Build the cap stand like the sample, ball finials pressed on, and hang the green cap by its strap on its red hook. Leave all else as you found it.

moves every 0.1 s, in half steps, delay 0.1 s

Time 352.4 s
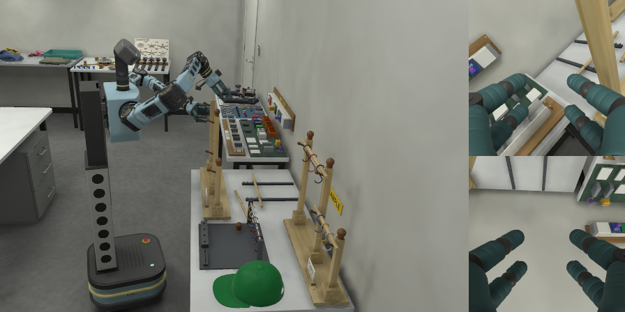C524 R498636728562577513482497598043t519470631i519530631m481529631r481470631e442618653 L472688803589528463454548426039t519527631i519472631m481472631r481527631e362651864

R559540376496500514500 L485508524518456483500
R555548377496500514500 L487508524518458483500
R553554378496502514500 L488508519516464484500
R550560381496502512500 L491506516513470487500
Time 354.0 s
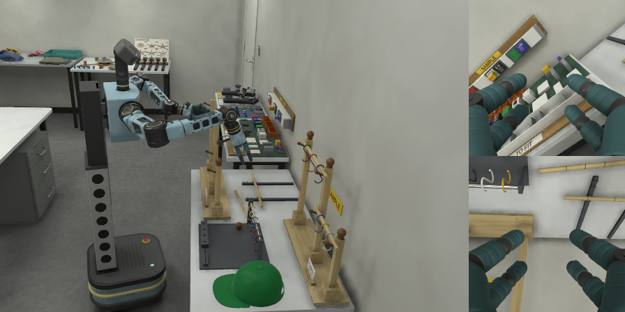C524 R522687654538592507486498599043t519470631i519530631m481529631r481470631e429648626 L469690810598518499488563424039t519527631i519472631m481472631r481527631e365658864

R486618429497504510500
R480622435497504510500
R472624442497504510500
R468626450497504510500
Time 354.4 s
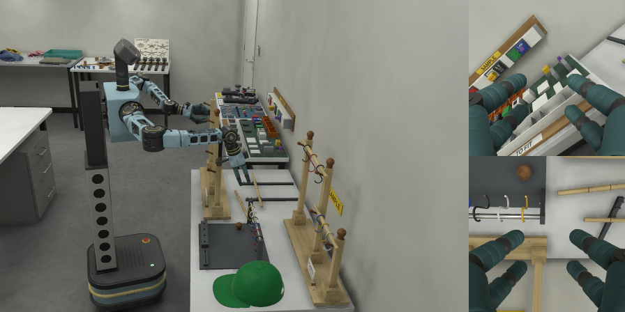C524 R520707642533594505488499599043t519470631i519530631m481529631r481470631e426653624 L469690810598518499488563424039t519527631i519472631m481472631r481527631e365658864

R465628453497504510500
R465628455497504510500
R472626461498504507500 L498500501
R479622469
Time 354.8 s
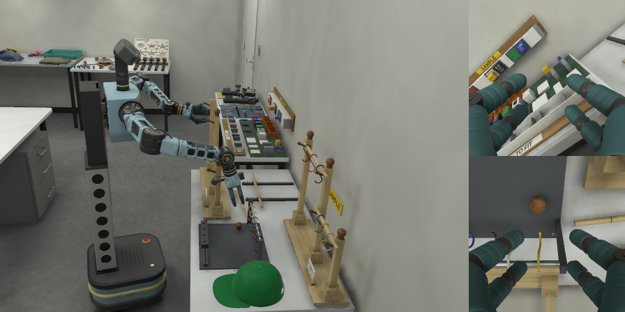C524 R514729634528596503490500600043t519470631i519530631m481529631r481470631e425655623 L469690810598518499488563424039t519527631i519472631m481472631r481527631e365658864

R489604481499502503500
R496584489
R499550498
R498524501
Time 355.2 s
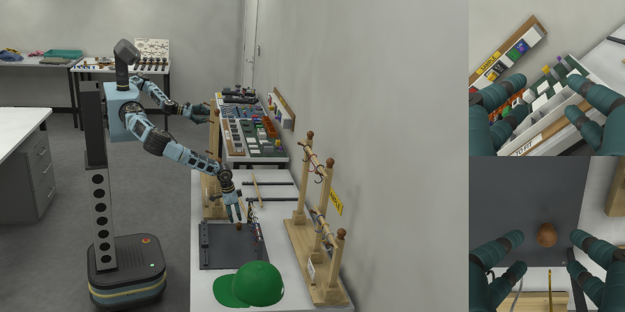C524 R513746631526597502491500600043t519470631i519530631m481529631r481470631e430657626 L469690810598518499488563424039t519527631i519472631m481472631r481527631e365658864

hold
R498498501
hold
hold
hold
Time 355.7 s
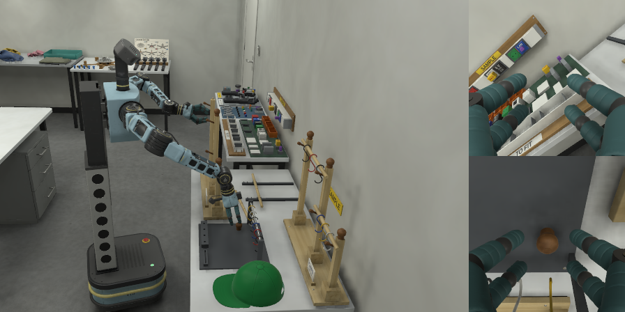C524 R513748631526597502491500600043t519470631i519530631m481529631r481470631e431658627 L469690810598518499488563424039t519527631i519472631m481472631r481527631e365658864

hold
R498496505 L497500503
hold
hold
hold
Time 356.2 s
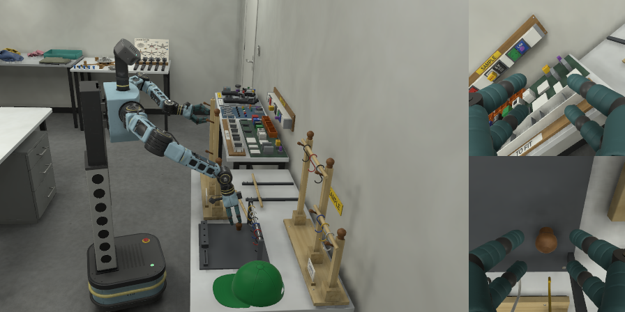C524 R513748631526597502491500600043t519470631i519530631m481529631r481470631e431658627 L469690810598518499488563424039t519527631i519472631m481472631r481527631e365658864

hold
R498512501
R500526500
R499540498
R499546498
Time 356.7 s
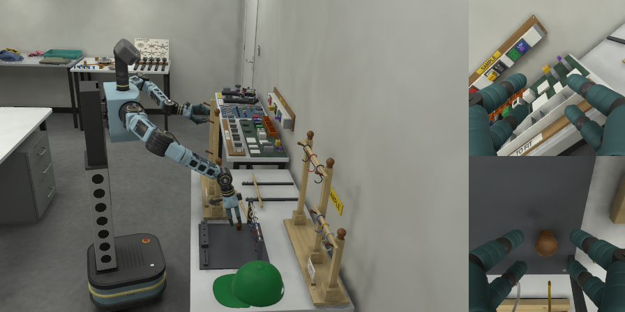C524 R513750631526597502491500600043t519470631i519530631m481529631r481470631e432659627 L469690810598518499488563424039t519527631i519472631m481472631r481527631e365658864

R499542498500500500500
R498534501
R496522501
hold
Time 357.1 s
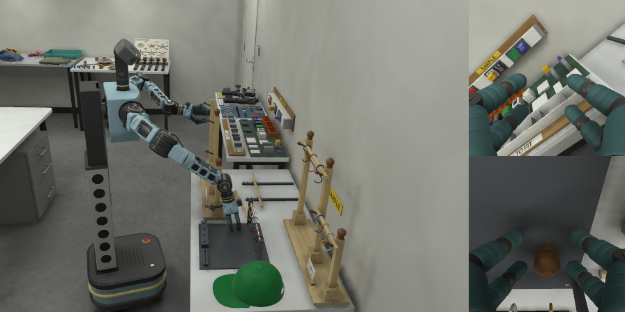C524 R513757631526597502491500600043t519470631i519530631m481529631r481470631e435661630 L469690810598518499488563424039t519527631i519472631m481472631r481527631e365658864

hold
hold
hold
Rt500512500i500488500m500489500r500512500
hold
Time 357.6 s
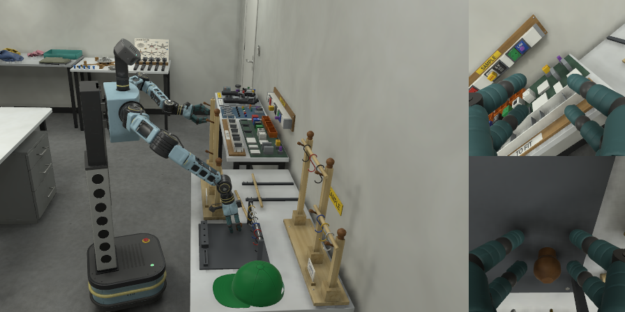C524 R513758631526597502491500600043t519471631i519530631m481529631r481471631e436661630 L469690810598518499488563424039t519527631i519472631m481472631r481527631e365658864

R499496503t500502500i500497500m500498500r500502500
Rt500505498i500491497m500491498r500509498
Rt500508497i500486495m500485495r500514495
R498498501t500514495i500481493m500480493r500520493
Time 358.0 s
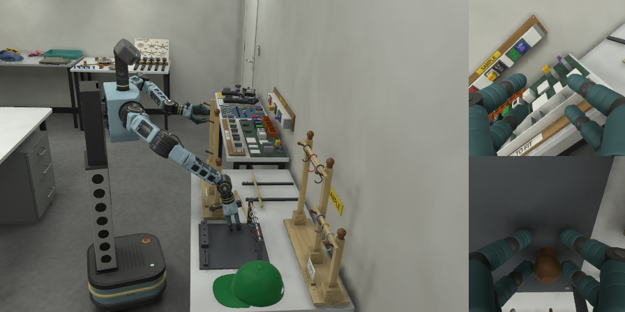C524 R513758631526597502491500600023t519480631i519519630m481521631r481479631e436661630 L469690810598518499488563424039t519527631i519472631m481472631r481527631e365658864

Rt500509497
hold
Ri500498500m500483494r500517494
Rt500500501i500500501r500516495
Rt500499501i500501501m500484495r500515495
Rt500492504i500513506m500497501r500503501
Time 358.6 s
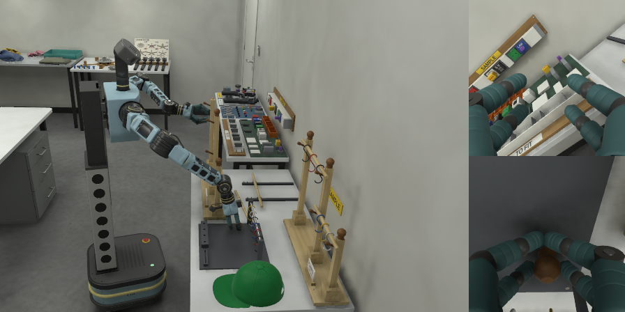C524 R513758631526597502491500600000t519490627i519505626m481520631r481480631e436661630 L469690810598518499488563424039t519527631i519472631m481472631r481527631e365658864

Ri500513505
Ri500511504r500504500
Rm500495499r500505499
Rm500494499r500506499
